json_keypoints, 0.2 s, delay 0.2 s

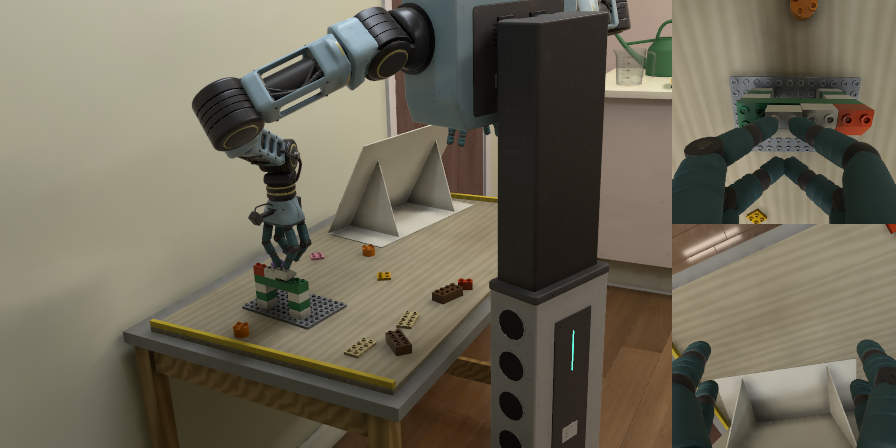R 352 -298 1048, 0 0 -100, 0 100 0, 112, tips 19 -66 131, 19 66 131, -19 66 131, -19 -66 131. L 333 286 897, 0 0 -100, 97 23 0, 8, tips 19 11 131, 19 -12 131, -19 -5 129, -19 6 129. Base. Camera -916 1060 1465, 77 -55 -32, -60 -79 -7
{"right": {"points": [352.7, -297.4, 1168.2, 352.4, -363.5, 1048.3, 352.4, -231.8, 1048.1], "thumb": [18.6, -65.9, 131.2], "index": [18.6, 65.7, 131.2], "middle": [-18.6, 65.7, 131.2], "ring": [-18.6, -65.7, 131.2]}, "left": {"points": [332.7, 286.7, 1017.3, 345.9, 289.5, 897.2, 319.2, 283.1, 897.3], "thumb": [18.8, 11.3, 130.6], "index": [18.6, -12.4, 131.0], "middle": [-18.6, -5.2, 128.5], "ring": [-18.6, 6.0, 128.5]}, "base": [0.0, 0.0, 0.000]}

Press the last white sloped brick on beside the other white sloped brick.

{"right": {"points": [352.6, -297.6, 1168.2, 352.3, -363.5, 1048.2, 352.3, -231.8, 1048.2]}, "left": {"points": [332.5, 288.0, 1012.2, 342.1, 290.1, 892.2, 322.6, 285.4, 892.2], "thumb": [18.8, -0.1, 126.3], "index": [18.6, 5.6, 122.0], "middle": [-18.6, 5.8, 122.6], "ring": [-18.6, -4.8, 122.7]}, "base": [0.0, -0.2, 0.000]}
